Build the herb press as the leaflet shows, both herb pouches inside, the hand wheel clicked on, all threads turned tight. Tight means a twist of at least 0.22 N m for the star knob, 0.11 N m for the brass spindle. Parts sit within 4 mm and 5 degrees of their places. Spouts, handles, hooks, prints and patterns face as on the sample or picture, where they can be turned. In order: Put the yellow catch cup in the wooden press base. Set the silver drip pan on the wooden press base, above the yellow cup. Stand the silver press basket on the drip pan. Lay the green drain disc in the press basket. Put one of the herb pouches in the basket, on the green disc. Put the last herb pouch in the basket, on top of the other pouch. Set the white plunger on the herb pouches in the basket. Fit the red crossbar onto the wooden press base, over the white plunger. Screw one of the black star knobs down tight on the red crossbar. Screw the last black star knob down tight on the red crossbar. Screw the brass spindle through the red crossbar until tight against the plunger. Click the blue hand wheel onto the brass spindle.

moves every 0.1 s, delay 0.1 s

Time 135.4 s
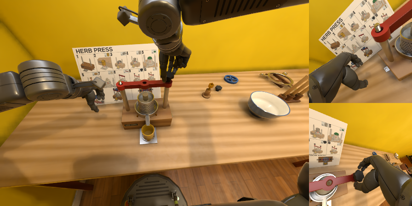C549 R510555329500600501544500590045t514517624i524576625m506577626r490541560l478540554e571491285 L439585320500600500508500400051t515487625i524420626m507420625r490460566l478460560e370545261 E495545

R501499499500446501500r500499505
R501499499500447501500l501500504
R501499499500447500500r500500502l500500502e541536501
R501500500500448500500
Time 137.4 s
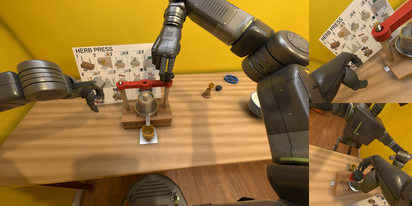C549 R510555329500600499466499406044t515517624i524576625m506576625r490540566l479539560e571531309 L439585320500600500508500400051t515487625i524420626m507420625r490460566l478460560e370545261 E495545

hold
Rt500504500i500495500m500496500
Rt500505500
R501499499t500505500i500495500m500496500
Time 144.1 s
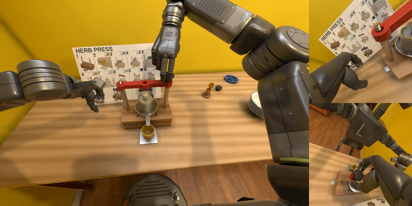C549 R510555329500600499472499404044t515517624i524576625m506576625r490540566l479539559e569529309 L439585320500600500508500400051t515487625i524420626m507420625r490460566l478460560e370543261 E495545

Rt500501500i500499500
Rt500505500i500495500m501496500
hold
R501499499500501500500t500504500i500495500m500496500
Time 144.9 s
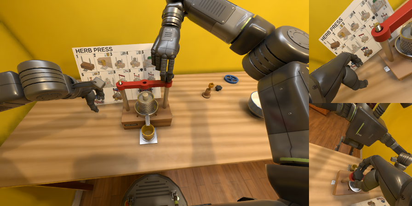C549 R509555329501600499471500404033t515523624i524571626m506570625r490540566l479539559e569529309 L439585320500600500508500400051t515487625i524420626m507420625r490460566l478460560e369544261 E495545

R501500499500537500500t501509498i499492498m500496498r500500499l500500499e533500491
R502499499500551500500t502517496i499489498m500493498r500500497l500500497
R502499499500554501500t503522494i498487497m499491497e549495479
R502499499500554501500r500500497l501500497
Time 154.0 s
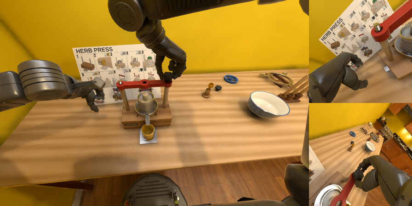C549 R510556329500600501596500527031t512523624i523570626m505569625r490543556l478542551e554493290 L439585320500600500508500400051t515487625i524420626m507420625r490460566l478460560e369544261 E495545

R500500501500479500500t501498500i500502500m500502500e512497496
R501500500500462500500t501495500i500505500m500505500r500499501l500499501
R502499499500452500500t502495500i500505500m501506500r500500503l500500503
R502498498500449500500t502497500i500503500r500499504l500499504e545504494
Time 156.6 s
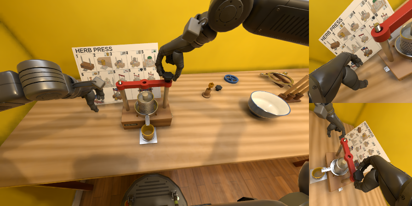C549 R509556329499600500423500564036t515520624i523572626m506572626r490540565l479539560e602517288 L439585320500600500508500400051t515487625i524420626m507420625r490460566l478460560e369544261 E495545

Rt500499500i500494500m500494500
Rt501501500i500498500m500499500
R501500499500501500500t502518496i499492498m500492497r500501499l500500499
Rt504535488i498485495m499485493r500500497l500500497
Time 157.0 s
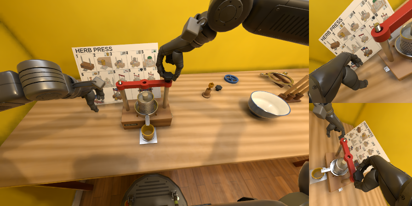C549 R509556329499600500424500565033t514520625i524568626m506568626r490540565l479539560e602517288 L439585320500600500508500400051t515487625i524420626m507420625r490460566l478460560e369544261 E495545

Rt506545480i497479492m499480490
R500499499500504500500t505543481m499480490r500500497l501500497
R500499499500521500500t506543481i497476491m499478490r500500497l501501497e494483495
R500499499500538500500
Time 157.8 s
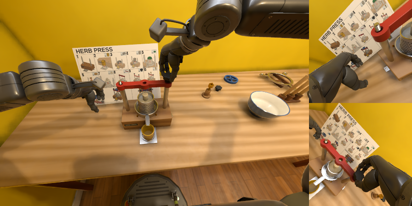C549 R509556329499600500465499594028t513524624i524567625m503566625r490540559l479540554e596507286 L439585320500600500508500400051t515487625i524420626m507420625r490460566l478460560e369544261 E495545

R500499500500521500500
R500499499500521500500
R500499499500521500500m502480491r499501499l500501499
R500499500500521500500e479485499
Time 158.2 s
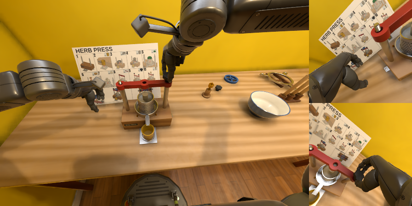C549 R509556329499600500494500600027t513524624i524567625m503566625r490541557l478541552e589501286 L439585320500600500508500400051t515487625i524420626m507420625r490460566l478460560e369544261 E495545

R500499499500521500500
R501499499500521500500t511543480r500502499
R501499499500521500500
R502499499500521500500t516543481m498477490
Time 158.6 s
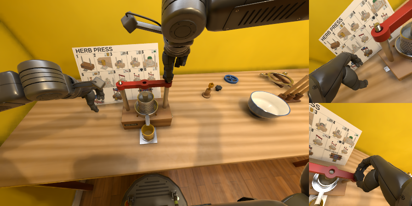C549 R509556329499600501523500597027t507525623i526565625m507568625r490542556l478542551e581496286 L439585320500600500508500400051t515487625i524420626m507420625r490460566l478460560e370544261 E495545

R502499499500516500500
Rt520543480m498476489
hold
Rt521544480
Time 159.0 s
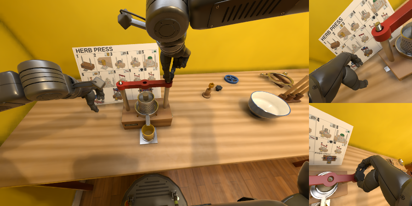C549 R509556329499600501542499591026t505525623i526564625m506568626r490543555l478542551e575494286 L439585320500600500508500400051t515487625i524420626m507420625r490460566l478460560e370544261 E495545

Rt520541483i495481492m499478490
Rt510519496i497491498m500490497
R502500498t499500500i501500500m500500501
Rt500499500i500501500m500501500
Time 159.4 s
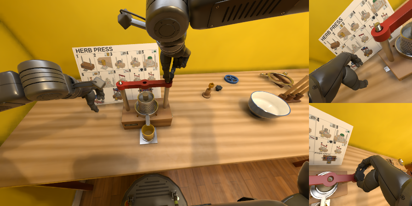C549 R509556329499600501542499591027t506524623i525565625m506568626r490543555l478542551e575494286 L439585320500600500508500400051t515487625i524420626m507420625r490460566l478460560e370544261 E495545

R502499498t500499500i500501500m499501500
Rt501498499i499502499m500501499
R501498499t501497499i500503499m500503499
R501498499t505493500i499510499m500508499r500498504l501498502
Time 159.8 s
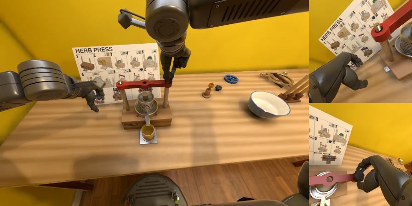C549 R509556329499600501543500590032t505522623i526567626m506571626r490543555l478542551e575494286 L439585320500600500508500400051t515487625i524420626m507420625r490460566l478460560e370544261 E495545

Rt507495501i498509500m500507500l501497503
Rt507497501m500503500r500498507l500498505
Rt505500501i499501501r500500504l500499504
Rm500499500r500500503
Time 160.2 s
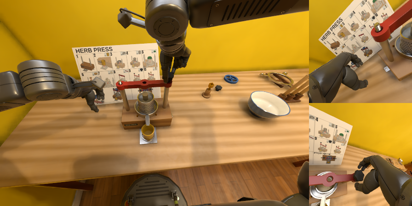C549 R509556329499600501543500590046t512516624i524577625m506578625r490541560l478539554e575494286 L439585320500600500508500400051t515487625i524420626m507420625r490460566l478460560e369544261 E495545

R501499499500491500500r500500502l501500502
R501499499500479500500t501501500r500500502l501500502e520507498
R502499499500471500500r500500502
R502499499500469500500r500500502l500500501
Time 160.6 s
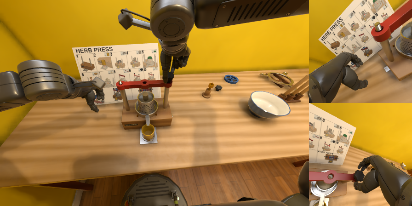C549 R509555329499600500531500595045t514517624i524576626m506577625r490541564l479539558e579495286 L439585320500600500508500400051t515487625i524420626m507420625r490460566l478460560e370544261 E495545

R502499499500477500500l500500501
Rr500499501
hold
hold
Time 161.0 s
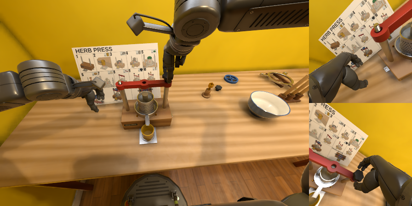C549 R509556329500600500500500600044t515517624i524576626m506577625r490541566l479539559e587500286 L438585320500600500508500400051t515487625i524420626m507420625r490460566l478460560e369544261 E495545

R500499499t500501500i500498500m500499500
Rt500505500i500494500m500495500
hold
Ri500494500m500495500
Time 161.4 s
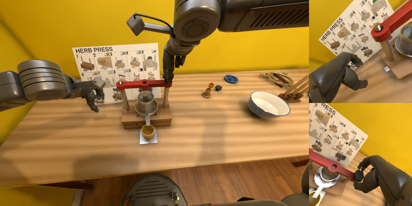C549 R509555329500600500500500600041t515518624i524574626m506575625r490540566l479539559e587500286 L439585320500600500508500400051t515487625i524420626m507420625r490460566l478460560e369544261 E495545

R501499499500501500500t500504500i500494500m500495500
Rt500499500i500494500m500495500
Ri499499499m500495500
R501500499500501500500t501509499i499494499m500497499
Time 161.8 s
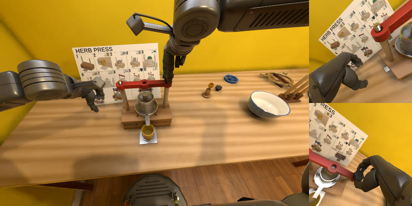C549 R509555329500600500501500600032t515521624i524568626m506569626r490540566l479539559e587500286 L439585320500600500508500400051t515487625i524420626m507420625r490460566l478460560e369544261 E495545

Rt503526493i498486496m500489495r500500498l500501498
R501499498500502500500t504540485i497479493m499482492r500500497l501500497
R501499499500508501500t505543482i497477491m499480491r500500497l501501497e492493498
R501499499500515500500t505543481i496475490m499478490r500500497l501501497
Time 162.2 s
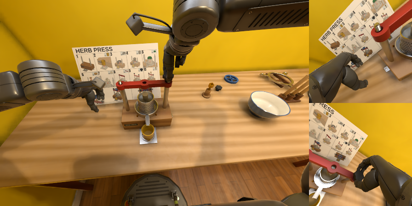C549 R509556329500600500502500600029t515523624i524567626m506568625r490540564l479539558e587500286 L439585320500600500508500400051t515487625i524420626m507420625r490460566l478460560e369544261 E495545

R501499499500520500500t507543481i496476491r500500497
R501500499500521500500r500500497l500500498
R502500499500521500500t512543481r500500497l500500498
R503500498500520500500
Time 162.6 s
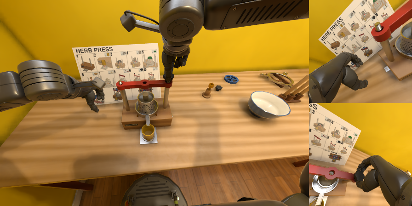C549 R509556329499600500526500597027t507524624i524564625m507568625r490540561l479540555e580496286 L439585320500600500508500400051t515487625i524420626m507420625r490460566l478460560e370544261 E495545

R503500498500520500500t517543481i496479492r500501497l500501498
R504500498500520499500
R504500497500514499500t522543481m497476489
Rr499501499l500501499
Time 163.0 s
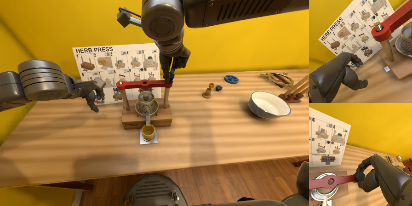C549 R509556329499600501551499586026t503525623i524563625m508569625r490541557l479541552e573493287 L439585320500600500508500400051t515487625i524420626m507420625r490460566l478460560e370544261 E495545

Rt524543480
Rt525543480r500501499
Rt519534488i497484494m499481492
Rt507512498i499494498m500493498
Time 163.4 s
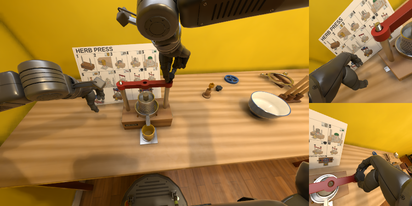C549 R509556329500600502554499584026t504525623i524563625m506569625r490542556l478542551e572493287 L439585320500600500508500400051t515487625i524420626m507420625r490460566l478460560e370543261 E495545

R504501497t499500500i499500500m501500500r500499500
Rt499499500i499501500m500501500
R504500498t500498500i499501500m500501500
R503499498t500498500i499501500m499502500
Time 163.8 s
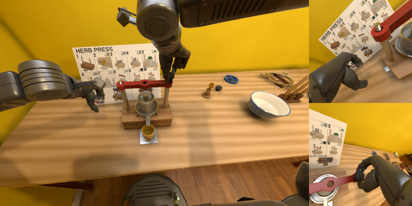C549 R509556329500600501555499584030t503523623i525565626m507570626r490541556l478542551e571493287 L439585320500600500508500400051t515487625i524420626m507420625r490460566l478460560e370544261 E495545

Rt502495500i499505500m500505500r500500502l500499501e498498498
Rt507493501i499511499m500509500l501498503
Rt509495501i499511499m500506500r500499506l501498506
Rt508498501i499506500m500501500r500499504
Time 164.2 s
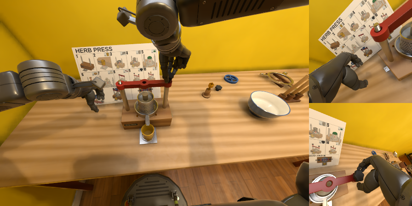C549 R509556329500600501555499583040t506518623i524571626m506576626r490541558l478541552e570492286 L439585320500600500508500400051t515487625i524420626m507420625r490460566l478460560e369544261 E495545

Rt505501500i500501500
Rt503501500i500498500r500500502l500500502
Rl500500502
Rr500500502
R502498499r500500502l500500501
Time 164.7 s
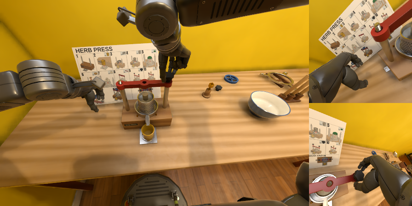C549 R509556329500600501555499583045t514517624i524576625m506577626r490540564l479539558e570492286 L439585320500600500508500400051t515487625i524420626m507420625r490460566l478460560e369544261 E495545

Rl500500501
Rr500500502
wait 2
R503490499t501494500i500506500m500506500
R508482498t501491500i500510500m500509500
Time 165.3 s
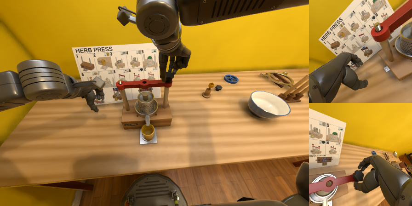C549 R510555329500600501555499583045t514517624i524576625m506577626r490540566l478539560e571492286 L439585320500600500508500400051t515487625i524420626m507420625r490460566l478460560e369544261 E495545

R525487496500498500500
R543498493500495500500i500504500
R554506491500493501500e557513481
R556508491500492501500e558517478
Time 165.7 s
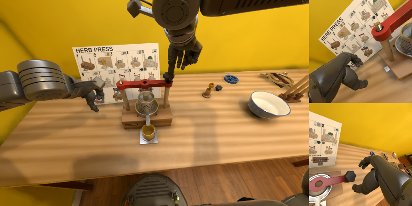C549 R519551328500600501553499585062t515508624i524586625m506585625r490540566l478539560e581493283 L439585320500600500508500400051t515487625i524420626m507420625r490460566l478460560e370544261 E495545

R555509491500490500500e558524476
R555509491500489499500e558532473
R553511491500489499500e555538470
R554511491499489500500e554550469
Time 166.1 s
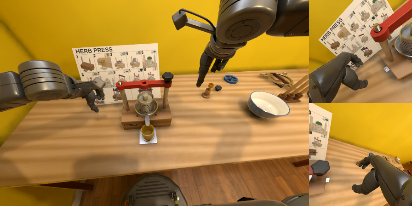C549 R541555325499600501541499591062t515508624i524586625m506586625r490540566l478539560e605503273 L438585320500600500508500400051t515487625i524420626m507420625r490460566l478460560e369544261 E495545

R554510491499488500500e550558467
R555511492500487500500
R554511492500487499500
R553511492500487499500
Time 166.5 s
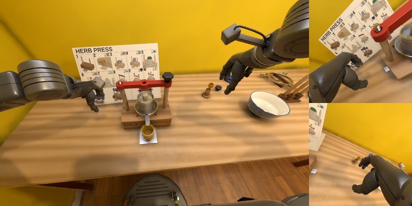C549 R563560321499600500524500597062t515508624i524586625m506586625r490540566l478539560e626526259 L438585320500600500508500400051t515487625i524420626m507420625r490460566l478460560e369544261 E495545

R552511492500487499500
R553511492500486500500
R553512492500486500500
R553512492500486499500
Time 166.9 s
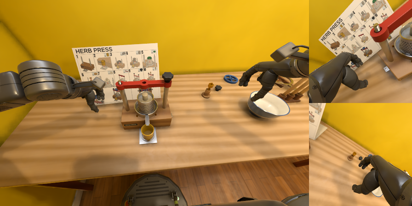C549 R585565318499600500506500600063t515508624i524586625m506586625r490540566l478539560e634550242 L438585320500600500508500400051t515487625i524420626m507420625r490460566l478460560e369544261 E495545

R553512492500487499500
R552511492500487499500
R552511492500487499500e496522483
R552512493500487499500e496518489
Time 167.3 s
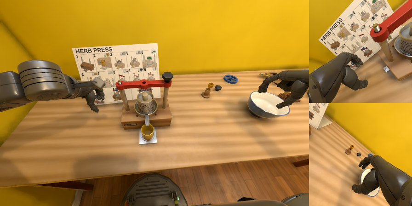C549 R607570315499600500487499599063t515508624i524586625m506586625r490540566l478539560e633565230 L438585320500600500508500400051t515487625i524420626m507420625r490460566l478460560e369544261 E495545

R552512493500488499500e497513494
R552513493500489499500e498507496
R551514492500490499500e499504499
R551513493500491499500
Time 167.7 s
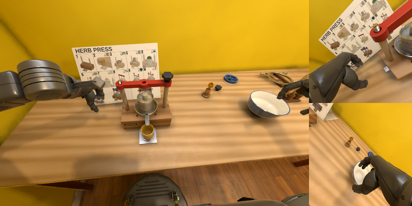C549 R629576312499600500470500595063t515508624i524586625m506586625r490540566l478539560e632570227 L438585320500600500508500400051t515487625i524420626m507420625r490460566l478460560e369544261 E495545

R550514493500492499500
R545513494500493499500
R531515495
R516514498
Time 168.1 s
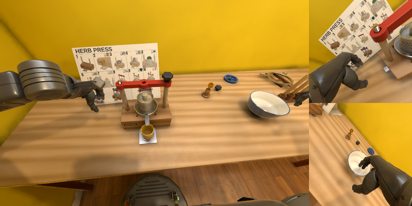C549 R650582309499600500459499591063t515508624i524586625m506586625r490540566l478539560e632569228 L438585320500600500508500400051t515487625i524420626m507420625r490460566l478460560e369544261 E495545

R505509499
hold
R499499500
hold
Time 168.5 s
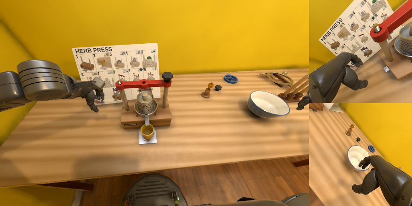C549 R654586308499600500458500591063t515508624i524586625m506586625r490540566l478539560e632568227 L438585320500600500508500400051t515487625i524420626m507420625r490460566l478460560e369544261 E495545

B500500501
B502500508
B505499522
B509498539
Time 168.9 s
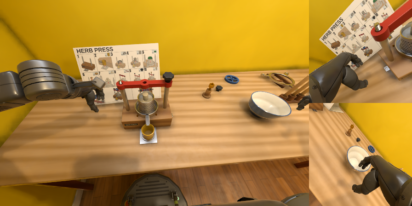C549 R654586308499600500458499591063t515508624i524585625m506586625r490540566l478539560e632569226 L438585320499600501508501400051t515487625i524420626m507420625r490460566l478460560e369544262 E495545

B512498554
B514498564
B516497569
B516497572
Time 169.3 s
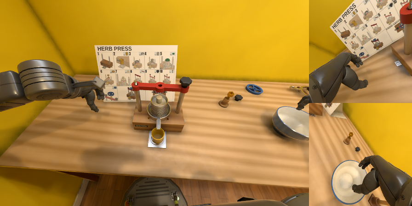C549 R654586308499600500458500591063t515508624i524585625m506586625r490540566l478539560e632568223 L438585320499600500508500400051t515487625i524420626m507420625r490460566l478460560e369544264 E495545

B516498571
B514498565
B512498555
B510498543
